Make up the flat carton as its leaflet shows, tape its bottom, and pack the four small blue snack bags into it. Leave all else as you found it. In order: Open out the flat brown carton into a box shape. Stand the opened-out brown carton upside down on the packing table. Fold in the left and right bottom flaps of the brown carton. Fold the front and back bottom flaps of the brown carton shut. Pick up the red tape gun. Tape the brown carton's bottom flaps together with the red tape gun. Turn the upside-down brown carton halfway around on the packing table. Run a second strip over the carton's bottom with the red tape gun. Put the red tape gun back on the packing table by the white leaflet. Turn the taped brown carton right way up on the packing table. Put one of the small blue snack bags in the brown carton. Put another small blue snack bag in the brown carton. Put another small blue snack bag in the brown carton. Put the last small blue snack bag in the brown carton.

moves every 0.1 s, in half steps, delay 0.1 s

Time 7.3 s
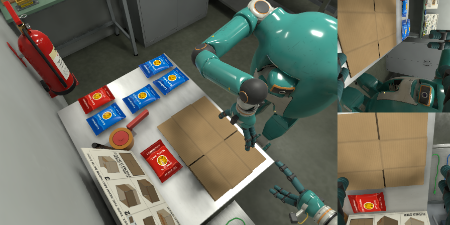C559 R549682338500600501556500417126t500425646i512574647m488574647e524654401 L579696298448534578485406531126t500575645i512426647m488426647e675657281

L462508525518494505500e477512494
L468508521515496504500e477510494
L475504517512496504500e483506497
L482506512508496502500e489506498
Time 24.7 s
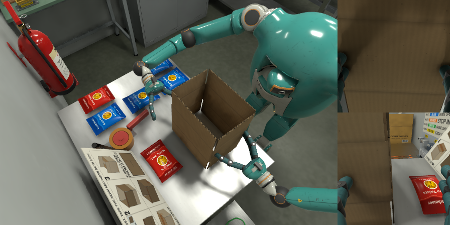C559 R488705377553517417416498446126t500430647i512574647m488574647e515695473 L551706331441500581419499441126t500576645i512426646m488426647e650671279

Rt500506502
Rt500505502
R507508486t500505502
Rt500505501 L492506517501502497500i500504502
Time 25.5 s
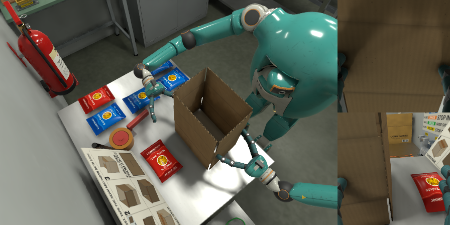C559 R488707376553517417416500446126t500422644i512574647m488574647e515696472 L551707332427500569431500427126t500574646i512425646m488425646e658674279

R513506480t500510504 L496502519502458499500t500494503i500506503m500505502
R511506481t500513505 L495502518502460499500
R509504482t500514506 L496502515500472500500
Rt500514505 Li500502500m500502500
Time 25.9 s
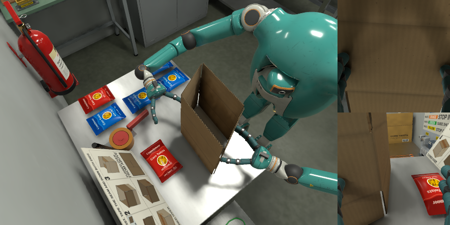C559 R490707374552517416415499447126t500426646i512574647m488574647e515697472 L551708334412500547453500412126t500574646i512430649m488429648e671687285

R499500496 L495500503500512500500t500494502i500500499m500500499
R495500503 L494500499500530500500t500495501i500499499m500499499
R493500504t500501501 L494500494498540501500i500497499m500497499
R494500506t500499500 L495500496500544500500t500497500i500497499m500497499
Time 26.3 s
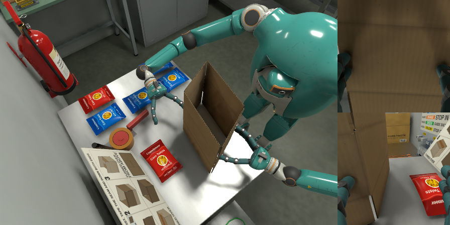C559 R489708374550517415414499449125t500432648i512574647m488574647e516697473 L550708333421500561439500421126t500573646i512430648m488429647e662677281

R496498508t500498500 L496500498500544500500t500497501i500497499m500497499
R496498508t500499500 L494502499500546500500i500497499
R494500509t500501500 L493502500500546500500e422484499
R495500511t500502500 L494502499499544498500i500498499
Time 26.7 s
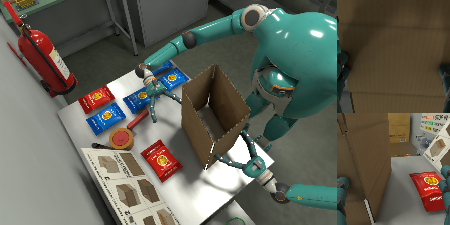C559 R488708377550518415414498449126t500424645i512574647m488574647e516696474 L550708332442500582418500442126t500576645i512426647m488426646e648671279

R493498514 L504500488499530498500i500499500
R489498517 L513500480500516500500
R492498513t500503501 L511500483
Rt500500501 Lt500502499i500501500
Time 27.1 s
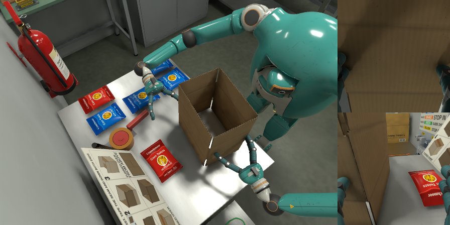C559 R486707380549517415414498449126t500427646i512574647m488574647e516696476 L552708329454500589411500454126t500571647i512425646m488426646e643670279

Rt500499500 Lt500504498
hold
R505496504t500503499i500496500m500496500 L499498498t500497499i500505500m500505500
R523482521495504496500t500511499i500488500m500488500 L497482492500504500500t500488500i500513500m500512500
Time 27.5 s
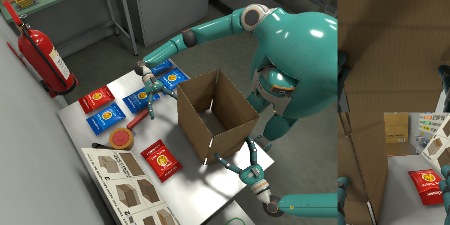C559 R487707380549517415413498450126t500427646i512573647m488573647e516696477 L552708328454500589411500454126t500573645i512427647m488428647e642670279

R543464539491510494500i500488500e531506580 L497462485500506500500t500488500i500512500m500512500
R554456548488512493500t500510499i500489499m500490499e541502595 L496452483500508500500t500490500i500511500m500511500
R556454549488512493500t500507500i500489500m500490499 L496452483500508500500t500493500i500511500m500511500
R555454547488510493500t500506500i500488500m500489500 L495454482500508500500t500495500i500512500m500512500
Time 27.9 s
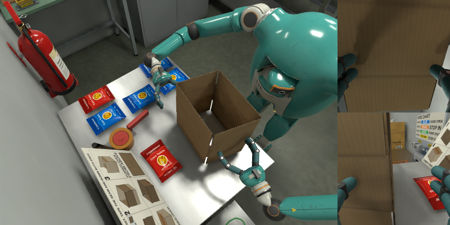C559 R497698390542509410410499457101t500440645i512557647m488558647e525697495 L551698325459500591409500459099t500559646i512443647m488443647e641665278

R553454547488510493500t500505500i500495500m500490500e558516562 L495452482500508500500t500495500i500510500m500510500
R547450541491508494500t500506500i500495500m500495500e553516551 L494448484500506500500t500494500i500505500m500505500
R537444533492506496500t500507500i500496500m500496500e539510537 L495442489500504500500t500493500m500502500
R521432517495504496500t500500501m500497500e515502516 L498432494t500496500i500506500m500506500
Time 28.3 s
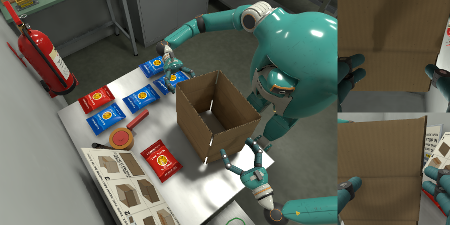C559 R507687398536501407407500464085t500447646i512549647m488549647e535698507 L550687322463500593407500463083t500552646i512451647m488452647e640660278

R506426506t500511501i500487500m500487500 L499426498500502500500t500501500i500501500m500501500
R500452500t500503500i500499500m500499500 L499452498t500498500i500503500m500503500
R499484498t500504499i500498500m500498500 L500484500i500498500m500498500
Rt500498499i500505500m500505500
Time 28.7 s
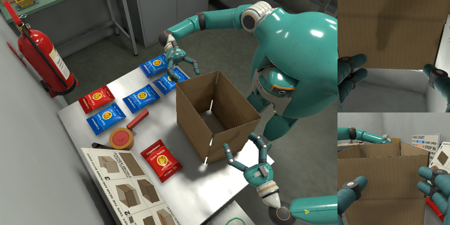C559 R508676399536500407407501464075t500452646i512544647m488544647e534696508 L550676321464500593407500464078t500550646i512454647m488454647e641655278

R500500500
Rt500499500m500503500
hold
R512500497 L502502511
R534500490498502501500 L507502529500504500500
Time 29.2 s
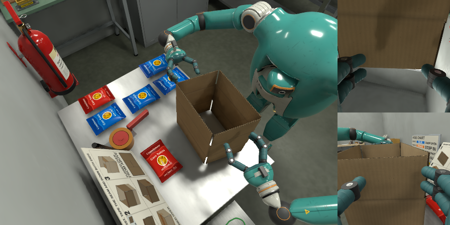C559 R509676399536500407407501464079t500451646i512547647m488547647e535696508 L550676322464500593407500464079t500549646i512453647m488453647e641655278

R544500480498504504500 L508500541501504497500
R541498471497502509500 L502500547502500492500
R528498462500492514500 L499500549500492486500e512480499
R516500456506480520500 L494500549496480479500
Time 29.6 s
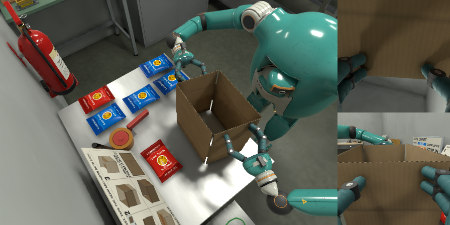C559 R517676393536501407407494464079t500451646i512547647m488548647e534697507 L550676332463502593407505463079t500549646i512452647m488453647e643653278

R511502455515474523500 L492500546483476475500
R512504461528472524500 L493504540469478475500
R514504467538476525500m500497500 L492508534460480476500t500501500
R514506471544482526500 L489510531457484476500
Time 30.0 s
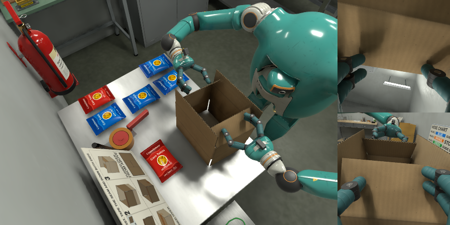C559 R520677385550526417417487446080t500451646i512547647m488550646e520686497 L548677340450527582417512445079t500548646i512452647m488453647e648641278

R514510474544488526500m500496501 L487512528458490473500
R515514476545492528500m500496501 L483514525457494471500
R515516476545494528500m500496501 L482516524456496469500t500500499
R514518478545496528500 L484518520454498471500i500501500e429396552
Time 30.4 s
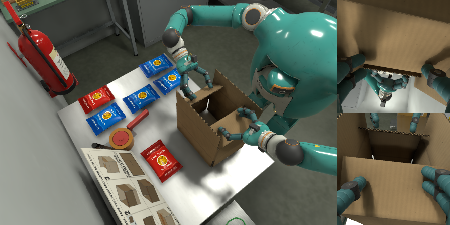C559 R522680380545560434423489437080t500451646i512547647m488549646e510670487 L546680345455560566423510437079t500549645i512452647m488453647e639623284

R516522480543498529500m500496501 L485522517453498469500
R513524484544500531500 L488526515453500469500
R512530485546500529500 L489530512454500471500
R509528484543500529500m500496500 L489528509454498471500t500500501
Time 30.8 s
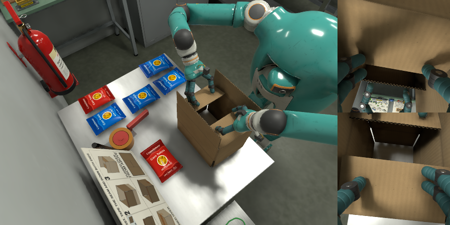C559 R525685377529586459425493434079t500451646i512547647m488548647e504659471 L543685348471586542424506435079t500549645i512452646m488453647e623603299

R507528486543502529500 L491528508454500471500
R505528489543504529500 L494530506456502469500t500500501
R503534493539504527500t500501500m500499500 L498534504461504473500e429488578
R498540497532504522500 L502540499467504479500e441506556
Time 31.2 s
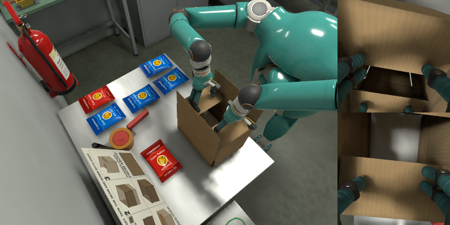C559 R525691376509599488425499434078t500450645i512547647m488545647e503653452 L543691350491599512424501434079t500549645i512453646m488453647e607595318

R493544504519504514500m500502500 L506544491478502486500e459514529
R488544515507502507500 L511544483e478514507
R483548525t500502500m500502500 L517548475e492516488
R479544533 L521542467501500497500
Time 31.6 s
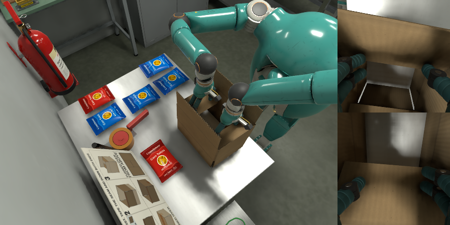C559 R523700378503600497424500435079t500451645i512547647m488547647e503655451 L545700346497600503424499435079t500549646i512453646m488453647e601598321

R479532530m500501500 L519530471t500499500
R488514515 L509514484
R496506505
hold
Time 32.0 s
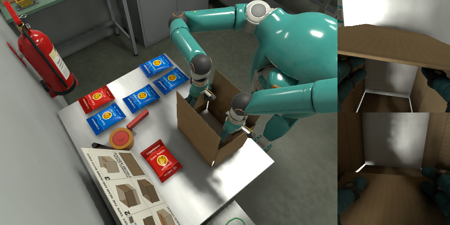C559 R521704382502600497424500435078t500452645i512547647m488547647e502657455 L547704343498600503424500435079t500549646i512453646m488453647e602599318

L502502499
Rt500500501
hold
Re503524498
Re504544492
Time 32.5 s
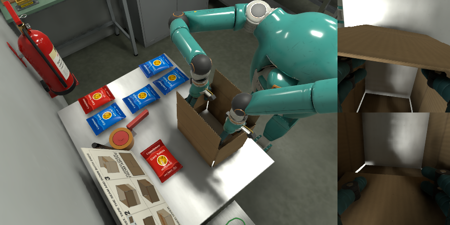C559 R521704382502600497424500435078t500452646i512547647m488547647e503659455 L547704343498600503424500435079t500549646i512453646m488453647e602599318

Re506550491
R500502500t500501500i500499500m500499500e507548488 Li500499500
R507488488t500509500i500490500m500490500e503518479 L491490511
R518474473t500511500i500488500m500488500e500490464 L482476527
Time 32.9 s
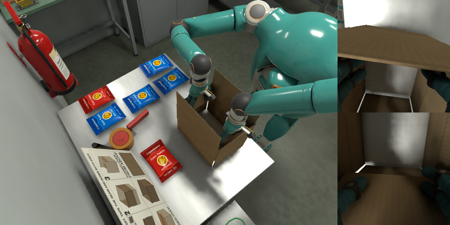C559 R521704382503600497424500435077t500453646i512546647m488547647e504668452 L547704343498600503424501435078t500548646i512452647m488453647e602599319

R521460470498498501500i500488500m500488500 L478460532501500502500
R518452473496496498500t500507500i500499500m500493500 L483450528504500502500
R512444482490496492500t500514497i500489498m500489498 L489444517511500505500
R506436491483496489500t500527492i500479495m500479495 L496438508518500512500
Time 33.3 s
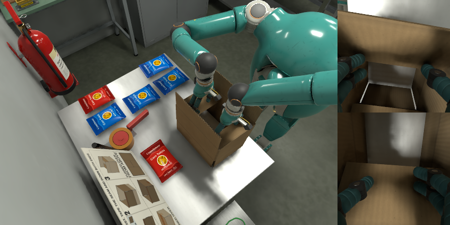C559 R525695376504600495425499433054t500464646i512536647m488535647e504663446 L543695349497600505424501435079t500548646i512452646m488453647e604596320

R507430500477498487500t500532488i500472493m500474493 L497428499523500513500
R517422503475500483500t500493502i500504501m500504501 L497418492528498513500
R532418505476504482500i500513504m500513504 L493408486529496507500
R550414503478512486500 L488400479530494502500
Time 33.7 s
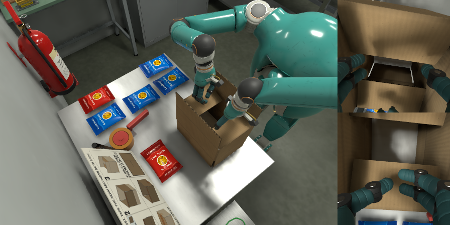C559 R528679376514596478425496433020t500483642i512520644m488520644e503659451 L542678348487597523424505435079t500548646i512452646m488453647e616596309

R569426502478516486500 L482410473533492500500
R582444503476520482500 L480432470537492497500
R593464503473522477500 L477460465543490496500e503540465
R602480505469524475500t500499500 L475480462547490498500
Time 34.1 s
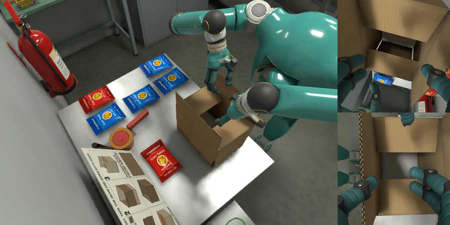C559 R544664376521589459417494445044t500469645i512530647m488530647e503656453 L539660343486588546428523434079t500548646i512452646m488453647e620602301

R580494505477518479500 L482494469537492497500
R543498503488508489500 L492498484521496498500
R520498501494504494500 L494500494510498501500
R514500500495504496500 L495500496506498501500
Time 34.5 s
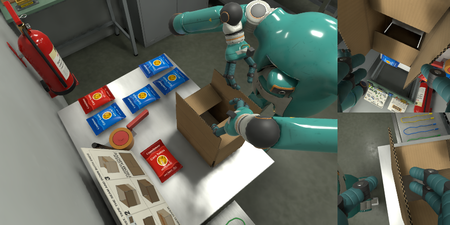C559 R558662376525579444411496455045t500468645i512530647m488530647e503658454 L536658338484575564432538438079t500548646i512452646m488453647e619609297

R514500500495502496500 L497500495506498498500
R514500500495502496500 L497500495506498498500
R514500500495504496500 L497500495507498500500
R514498500497504495500 L497498495507498500500
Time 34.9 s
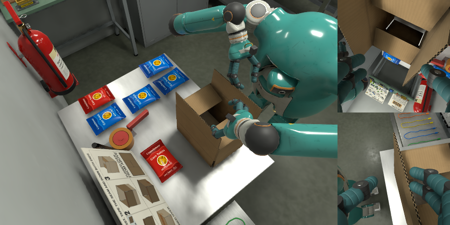C559 R562662376525576441409497458045t500468645i512530647m488530647e503659454 L535658337483572567433541439079t500548646i512452646m488453647e619611296

R516498502497502495500 L496500493507498500500
R516500502496502498500 L496500493507498500500
R516500499496504498500e501506487 L497500495506498498500
R523500499496500501500e511552430 L497498495506498498500
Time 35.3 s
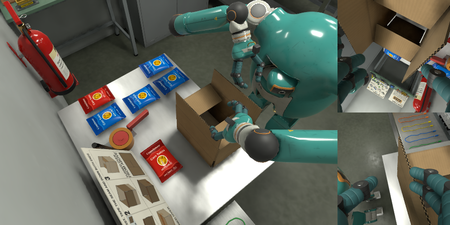C559 R565661376526574438408498460045t500468645i512530647m488530647e503659452 L534658335482569571434545440079t500548646i512452646m488453647e618613295

R523500499496498501500e533602372 L497498495507498500500
R513498498495504496500e562622348 L497502492507498500500
R503498498496510493500e571596376 L497498492506500501500
R500500500e544546440 L499498498503500501500
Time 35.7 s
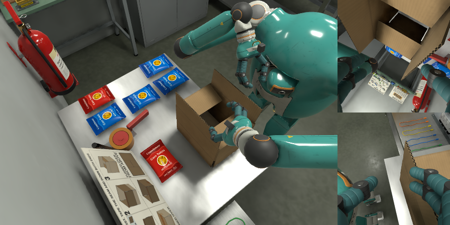C559 R569661376526571434408499461045t500468645i512530647m488530647e514682425 L533658334482565574435548441079t500548646i512452646m488453647e618615294

Re513512484
hold
hold
hold
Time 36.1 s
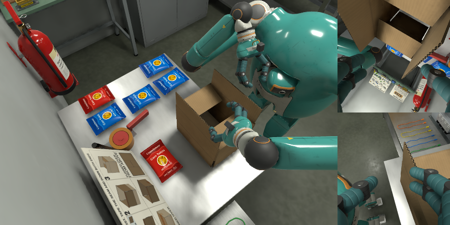C559 R569661376526570434407499463045t500468645i512530647m488530647e515683423 L533657334481565574435548442079t500548646i512452646m488453647e618615294

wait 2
R500500500
hold
L501500497
hold
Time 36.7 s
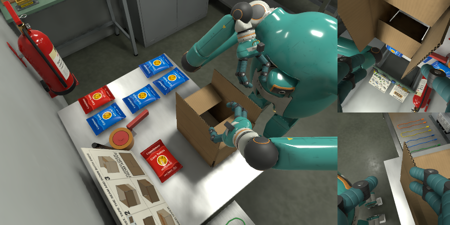C559 R569661376525571434407499463045t500468645i512530647m488530647e515683423 L533657334481565574435548442079t500548646i512452646m488453647e618615294

R500504500e507510493 L500504500
R498532497502490499500e528556496 L502528499
R494564494502480499500e537594523 L504556499500498500500
R488568489500482500500e522580551 L511558502
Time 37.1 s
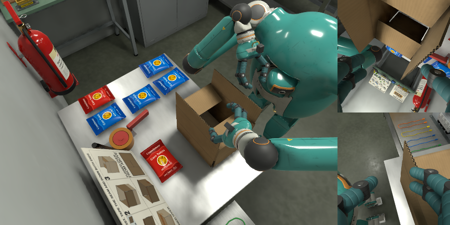C559 R569666375529571436409500458045t500468645i512530647m488530647e520694425 L533662334481565574435548441079t500548646i512452646m488453647e618617293

R483550482500488500500e500542558 L517542508
R475524473500500500500e484504544 L525524517
R468506463500510500500e477480530 L533512524
R466500456500514500500e476472521 L538512528
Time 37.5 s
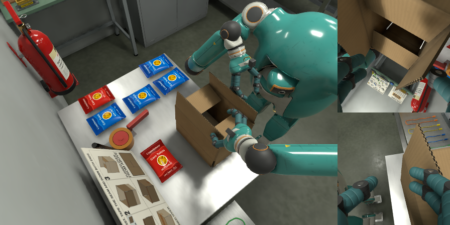C559 R565674371532571437411500454043t500468645i512529647m488527646e518697434 L537669336480565574435547441081t500551645i512452646m488453647e623618290

R466502453499516498500m500505500e477472520 L540518528
R468514459499512498500m500508501e483482525 L538528528t500494500
R468526466500506500500m500510501e494500523 L533536524500500500500t500493501
R471534474m500512501 L526546521493500507500t500492501
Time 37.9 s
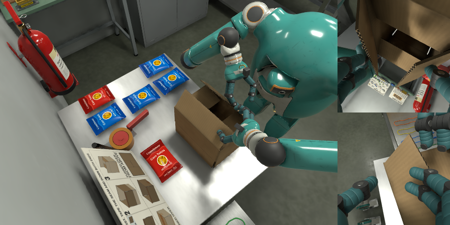C559 R558676362527571435407500462041t500468645i512530647m488524646e514693439 L544673341479565573435546440084t500554645i512452646m488453647e629617288

R475540481m500514502 L521554517487502516500t500491501
R483540485m500516503 L515554512483502521500t500491500
R486536490m500517503 L511552509481502525500t500492500
Rm500517503 L509546506480500528500t500493500
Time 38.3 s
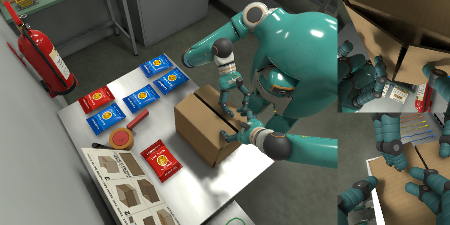C559 R554684359526571435407500463043t500468645i512530647m488526645e517698443 L547683343469569565429528436078t500548645i512452646m488453647e634618287

R496504498m500514502 L508538504481500525500
L508530504487502513500t500499501
Rm500505501 L505524504t500501501
Rm500494500 Lt500503501i500502501
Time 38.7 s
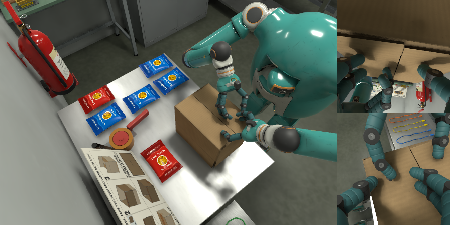C559 R553686359526571435407500463050t500468645i512530647m488541648e517699443 L548686344456570556426507433073t500543645i512451646m488453647e637616287

Rm500490499 Lt500504501
Rm500489499 Lt500506501
R499498498 Lt500507501
Rm500498500 Lt500507501i500502501
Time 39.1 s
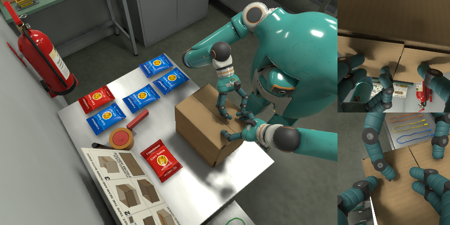C559 R553686359526571435407500463045t500468645i512530647m488531647e517699443 L548686344456570556426507433074t500543646i512452646m488453647e637616287

R496496498 Lt500508500
Lt500508500
Lt500508500
Lt500508500i500499501
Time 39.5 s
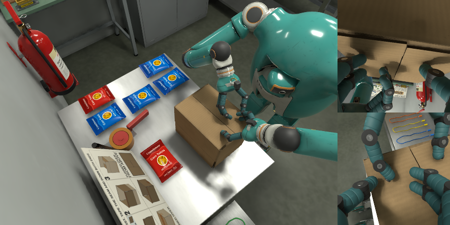C559 R553685359526571435407500463045t500468645i512530647m488530647e517698443 L548686344456570557426508433075t500546646i512455646m488453647e637616287

Lt500508500i500498501
R489488509 Lt500508500i500497501
R474462529 Lt500508500
R459442547 Lt500509500i500496501
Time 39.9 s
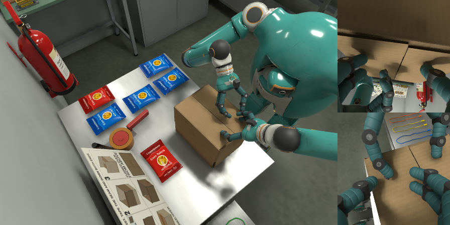C559 R551681362526571434407500463045t500468645i512530647m488530647e515696445 L548686344457570557426508434076t500547646i512455646m488453647e637617287

R453440555501496504500 Li500495501
R447458557504486517500e467442555 Li500494501
R433484561507472536500e467430580 Li500493501
R421502565509464547500e474430591 Lt500509500
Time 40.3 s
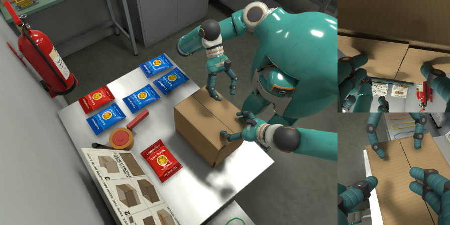C559 R539672375523576439413488453045t500468645i512530647m488530647e508684457 L548686344457570557426508434076t500548646i512456647m488453647e637616287

R417510567510460551500e485432596 Li500492501e489498502
R420510568511458553500e495442587 Li500491501
R419510570512458554500e507444587 Lt500510499
R413516553511458553500e510460570 Li500490500
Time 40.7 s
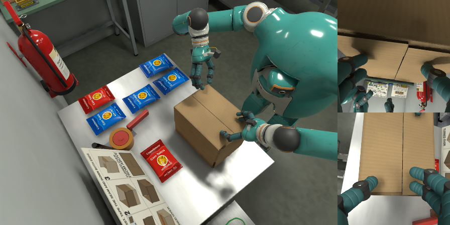C559 R521675390508586450441464428045t500468645i512530647m488530647e507671477 L548686344457570557426508434077t500548646i512455647m488453647e637616287

R402526522509460549500
R392538497510462548500 Li500490500
R389540485509464549500
R387540481509464549500 Li500489500
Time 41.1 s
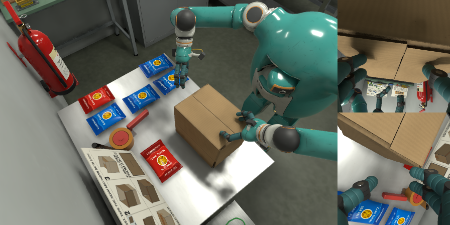C559 R498681392490589455480454413045t500468645i512530647m488530647e508670481 L548686344457570557425508434079t500550645i512454647m488453647e637616287

R387542481509464549500 Lt500507500
R387542481509462549500e502520492 Li500489500
R387542481509462549500e502526492
R395550479508464548500 Lt500507500i500489500
